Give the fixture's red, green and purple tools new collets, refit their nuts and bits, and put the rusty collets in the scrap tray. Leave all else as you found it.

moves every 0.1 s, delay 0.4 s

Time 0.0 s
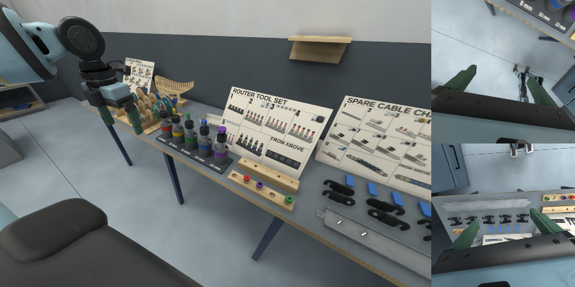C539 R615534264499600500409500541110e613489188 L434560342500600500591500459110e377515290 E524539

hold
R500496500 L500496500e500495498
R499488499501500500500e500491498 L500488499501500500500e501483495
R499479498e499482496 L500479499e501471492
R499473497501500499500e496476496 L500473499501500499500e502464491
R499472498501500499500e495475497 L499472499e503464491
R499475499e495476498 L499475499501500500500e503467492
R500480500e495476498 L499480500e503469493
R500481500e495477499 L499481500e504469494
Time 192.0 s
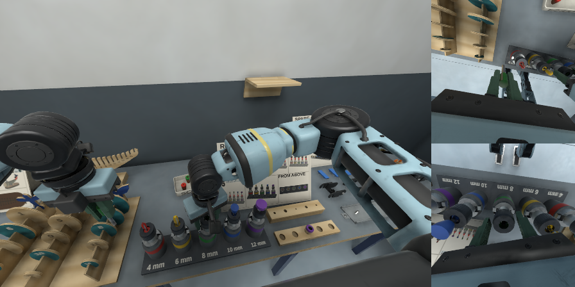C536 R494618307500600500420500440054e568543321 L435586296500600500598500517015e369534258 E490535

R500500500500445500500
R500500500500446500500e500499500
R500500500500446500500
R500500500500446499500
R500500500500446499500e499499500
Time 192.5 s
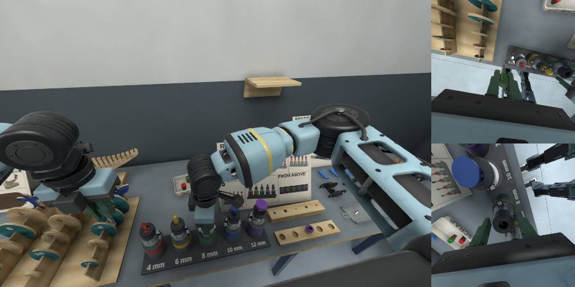C536 R494618307500600501512501401054e567542321 L435586296500600500598500517015e369534258 E490536

R500500500500445500500
R500500500500445500500
R500500500500446500500e500498500
R500500500500446500500
R500500500500446500500
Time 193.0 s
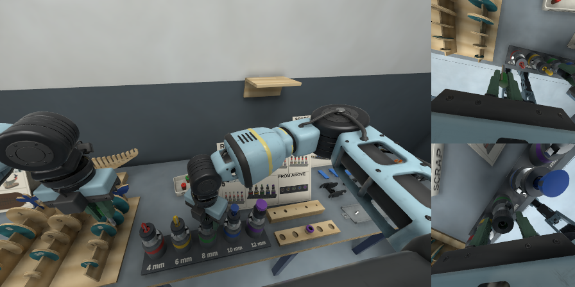C536 R494618307500600500592500460054e567542321 L435586296500600500598500517015e369534258 E490536

R500500500500446500500e500499500
R500500500500445500500
R500500500500445500500
R500500500500446500500e500499500
R500500500500450500500
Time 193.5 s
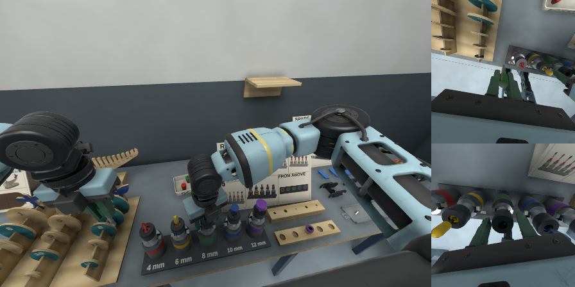C536 R494618307500600500581500559054e568543321 L435586296500600500598500517015e369534258 E490536

R500500500500469500500
R500500500500489500500
hold
R500500500500500500460
R500500500500501500460
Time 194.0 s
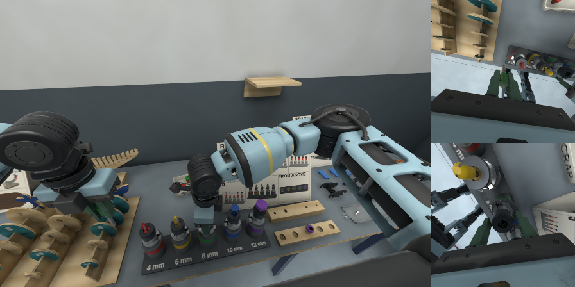C536 R494618307500600500496500600054e568542321 L435586296500600500598500517015e369534258 E490536

R500500500500501500460
R500500500500500500490
R500500500500504500490
R500500500500523500490
R500500500500544500500e499498500
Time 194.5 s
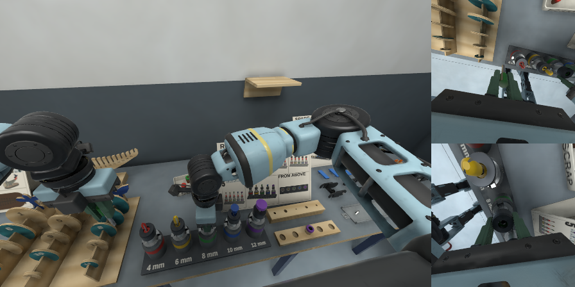C536 R494618307500600500492500600040e568542321 L435586296500600500598500517015e369534258 E490536

R500500500500553500500
R500500500500554500500
R500500501500554500500e500500499
R500500501500555500500
R500500501500555500500
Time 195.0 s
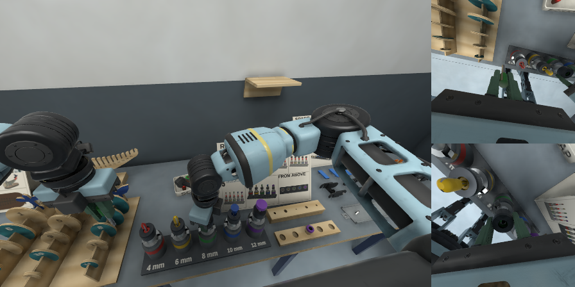C536 R494618306500600500537500593039e568542321 L435586296500600500598500517015e369534257 E490536

R500500501501555500500e500498501
R501500501501554500500
R501500501500554500500
R501500501500555500500e501498499
R501500501501555500500
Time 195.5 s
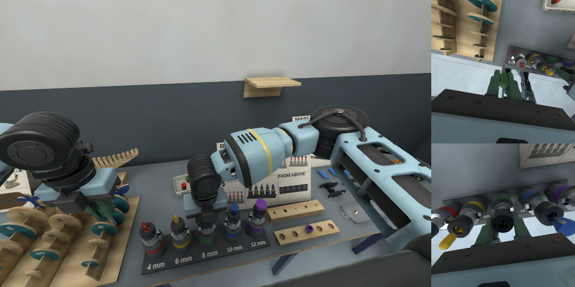C536 R493618307500600500599500515039e568543321 L435587296500600500598500517015e369534258 E490535

R501500501501554500500
R501500501500554500500e500499501
R501500501500555500500
R501500501500555499500
R502500501501554499500
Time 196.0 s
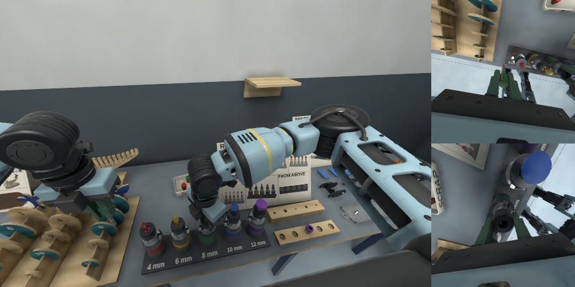C536 R493618307499600500563500422039e568542321 L435586297500600501598500517015e369534258 E490535

R502500500501554500500e500497499
R502500500500555500500
R501500500500555500500
R501500500500554499500e498499500
R501500500500554499500
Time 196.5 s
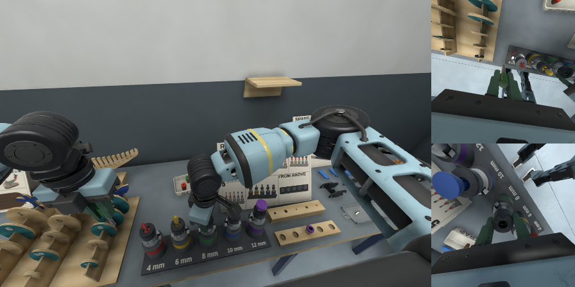C536 R493618306499600500464500407039e568543321 L435586296500600500598500517015e369534257 E490536

R501500500500554500500
R501500500500555500500e499498500
R501500500500555500500
R501500499500554500500
R501500499500554500500e499499500
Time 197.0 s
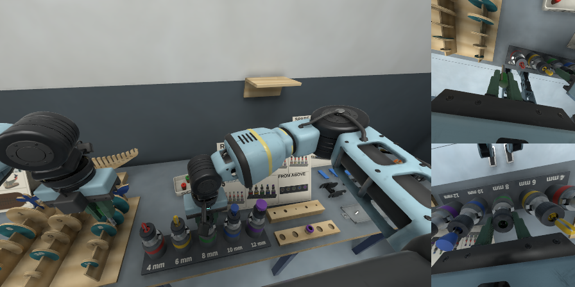C536 R493618307499600500401499484039e568543321 L435586296500600500598500517015e369534258 E490536

R500500500500551500500
R500500500500531500500
R500500500500511500500
hold
hold
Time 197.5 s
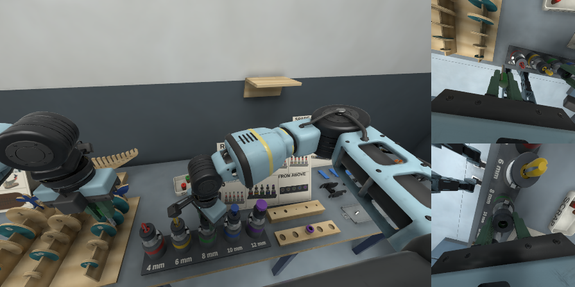C536 R494618307499600500436500577039e568542321 L435586296500600500598500517015e369534257 E490536

R500500500500499500514
hold
hold
hold
R500500500500497500500
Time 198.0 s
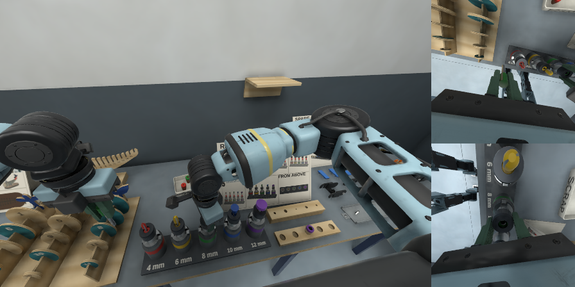C536 R494618307500600500451500587039e568543321 L435586296500600500598500517015e369534257 E490536

R500500500500477500500
R500500500500456500500e499498500
R500500500500447500500
R500500500501446500500
R500500500501446499500e499499499
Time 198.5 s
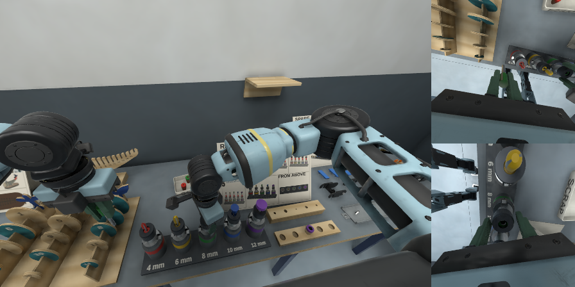C536 R494618307500600500445500584053e568543321 L435586296500600500598500517015e369534257 E490536

R500500500500446499500
R500500500500446500500e500498500
R501501500500446500500
R500499500500445499500
R500499500500445499500e499499499
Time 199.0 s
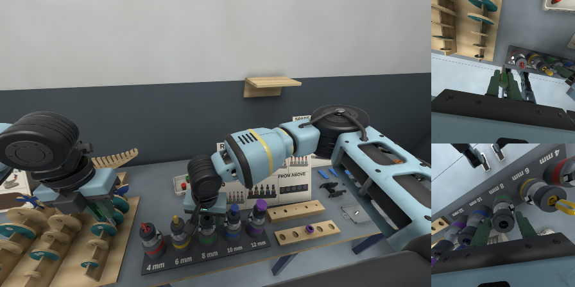C536 R493618307500600501400500498053e567543321 L435586296500600501598500517015e369534258 E490536

R500501499500446500500
R500500500500446500500
R500501500500446499500e499499500
R500500501500446500500
R500499500500445500500
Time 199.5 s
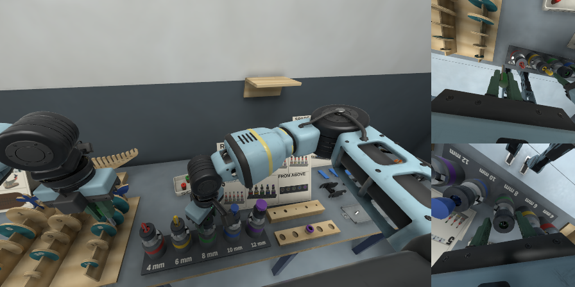C536 R494618307500600501451500413053e568543321 L435586296500600501598500517015e369534258 E490536

R500500500500445500500e499498501
R500500500500446500500
R500500500500446499500
R500499500501446500500e499498499
R500500500500446500500
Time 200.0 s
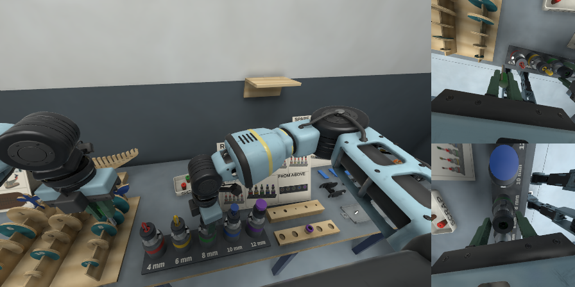C536 R494619307500600500551500414053e568543321 L435587296500600500598500517015e369534258 E490535

R500500500500445500500
R500501500500445500500e499500500
R500500500500446500500
R500500500500446500500
R500500500500446500500e500499500
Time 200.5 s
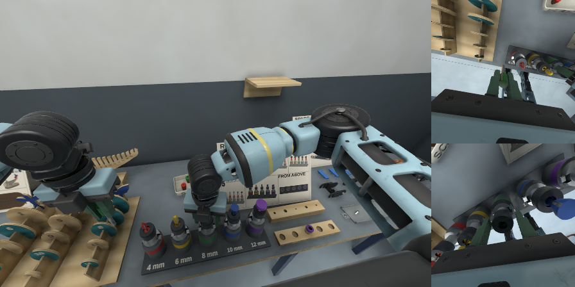C536 R494618307500600500600500501053e568542321 L435586296500600500598500517015e369534258 E490535

R500500500500446500500
R500500500500445500500
R500500500500449500500e500499500
R500500500500469500500
R500500500500490500500
